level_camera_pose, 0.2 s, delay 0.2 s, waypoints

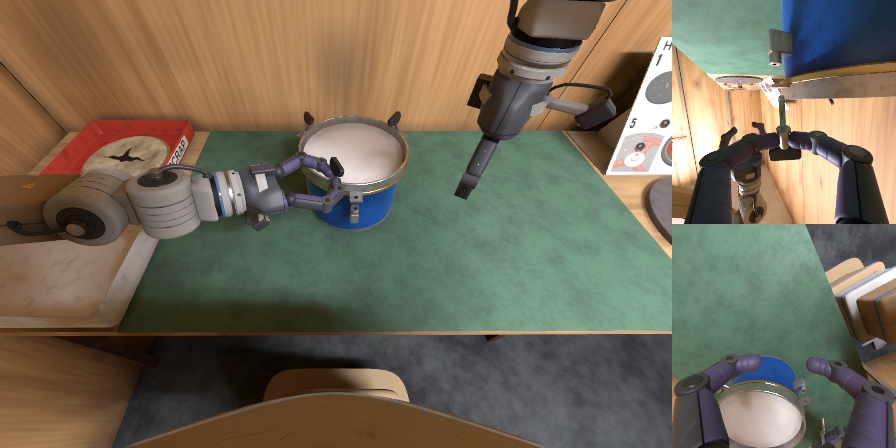R 190 268 279, 1 100 0, -53 1 -85, 46, tips 0 -32 130, 0 31 130. L 4 290 308, 89 19 41, -41 -1 91, 7, tips 0 12 130, 0 -11 130. Base. Head 0 53. Camera 485, 0 80 59, 100 0 0
R548567320501600500447501415046t500500500i500500500 L501573327589519541459499591007t500500500i500500500 B500500500 E500500

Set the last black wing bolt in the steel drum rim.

R548567320500600501447501415046 L511571330591497541459498591000t500498499i500504498 B500499500 E501500
